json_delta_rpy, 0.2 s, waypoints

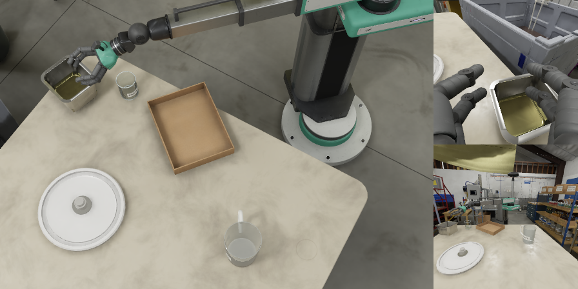R 125 -1101 1132, 16 -92 -35, -97 -21 12, 55, tips 18 -36 147, 18 36 147, -18 36 147, -18 -36 147. Camera 1253 -862 2738, -42 9 -90, 23 97 -1

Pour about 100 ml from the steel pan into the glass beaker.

{"arm": {"position": {"x": -0.2, "y": 0.3, "z": 0.3}, "rotation": {"roll": 0.1, "pitch": 0.2, "yaw": 0.0}, "thumb": {"thumb_x": 0.0, "thumb_y": 0.2, "thumb_z": 0.1}, "index": {"index_x": 0.0, "index_y": 0.3, "index_z": 0.0}, "middle": {"middle_x": 0.0, "middle_y": 0.3, "middle_z": 0.0}, "ring": {"ring_x": 0.0, "ring_y": -0.3, "ring_z": 0.0}}}
